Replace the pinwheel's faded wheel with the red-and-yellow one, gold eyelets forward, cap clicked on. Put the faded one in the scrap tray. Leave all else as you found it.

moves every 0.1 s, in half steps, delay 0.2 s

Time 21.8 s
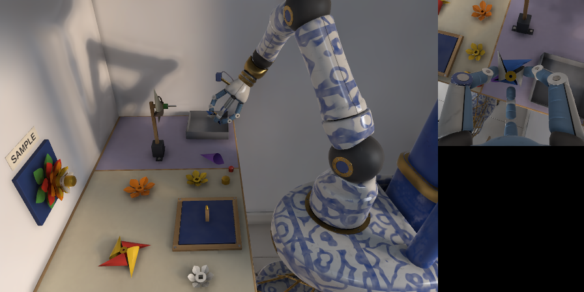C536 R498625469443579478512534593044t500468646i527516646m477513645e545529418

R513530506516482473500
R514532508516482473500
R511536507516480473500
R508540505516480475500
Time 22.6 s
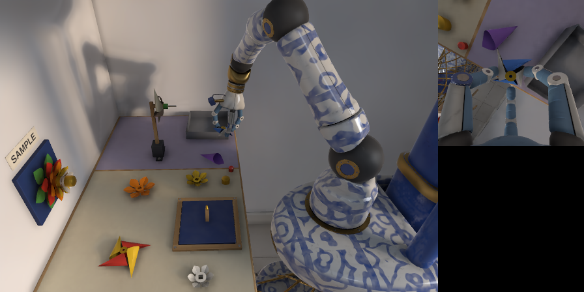C536 R505641473484598490492509599044t500468646i527516646m477513645e532533414

R500548500510490486500
R500544500505492492500
R502536499
R500526500502500499500
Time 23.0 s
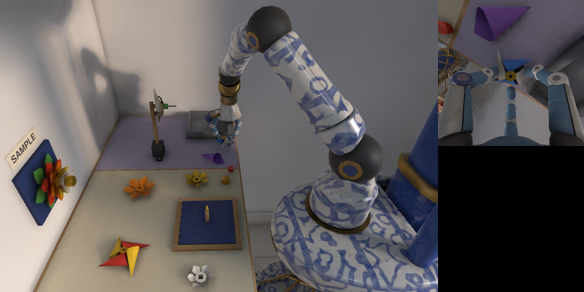C536 R505651473499600498482501598044t500468646i527516646m477513645e524539413

R500516500
R500508500i498497500
Rt500501500i500499501
R502504499t500499500i501500501m499500500
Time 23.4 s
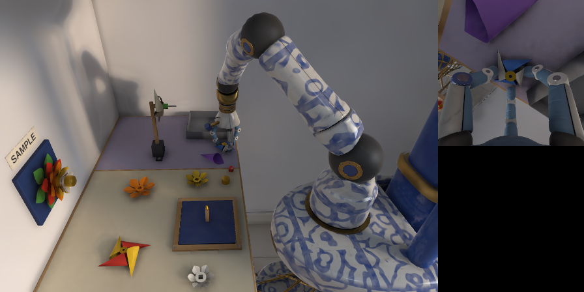C536 R505657473501600500480500598044t500468646i527516645m477513645e522542415

Ri502501501m499501500
R502504499499500498500t500498500i502502500m498501500
Rt500497500i503502500m497502500
R500504500t500495500i506504501m494504501
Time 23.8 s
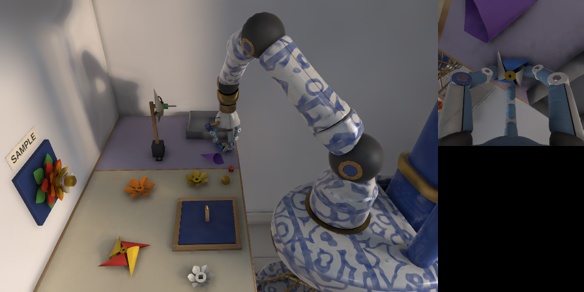C536 R506657474500600500480500598046t500466646i528516645m476514645e522541415

Rt500494500i507504502m493504501
Rt500494500i508505502m493504501
Ri509506502m493504501
Rt500501500i509506502m494503501
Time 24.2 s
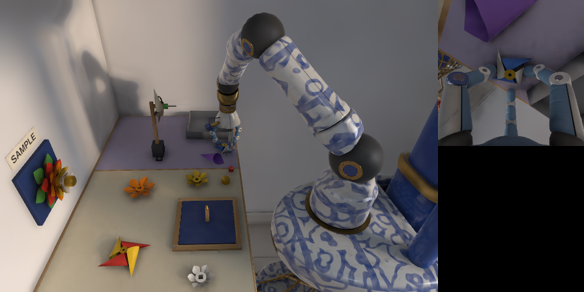C536 R506657474501600500480500598054t500461646i529516645m471517646e522542415

Ri509506502m495503501
Ri509506502m495502501
Ri509506502
Ri508505503
Rm498501501
